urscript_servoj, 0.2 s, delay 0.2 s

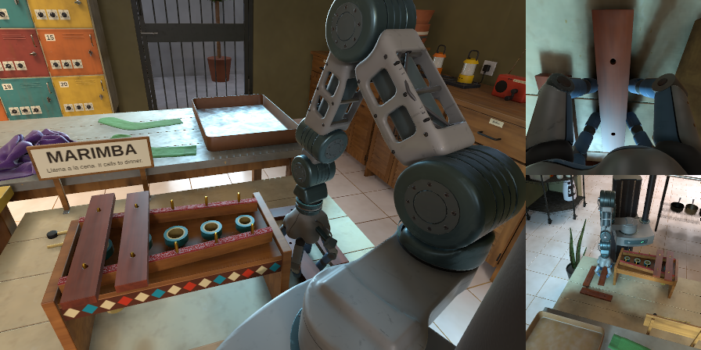R joints 93 -83 39 132 0 10 -37, 325 -210 737, 0 0 -100, 89 46 0, 66, tips 0 -43 157, 42 0 157, 0 42 157, -43 0 157. Torso joints 581. Base. Camera -37 239 1302, 66 -57 -49, -64 -77 2
servoj([1.6162, -1.4565, 0.6726, 2.2988, -0.0002, 0.1696, -0.6375])
rq_move(150)
set_thumb([0.000, -0.043, 0.157])
set_index([0.042, 0.000, 0.157])
set_middle([0.000, 0.042, 0.157])
set_ring([-0.043, 0.000, 0.157])
set_torso([0.581])
set_base([0.000, 0.000, 0.0000])

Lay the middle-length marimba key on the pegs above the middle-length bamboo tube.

servoj([1.6135, -1.4547, 0.5629, 2.3335, 0.0009, 0.2434, -0.6371])
rq_move(177)
set_thumb([0.000, -0.032, 0.154])
set_index([0.024, 0.000, 0.151])
set_middle([0.000, 0.024, 0.151])
set_ring([-0.024, 0.000, 0.151])
set_base([0.000, 0.000, 0.0004])
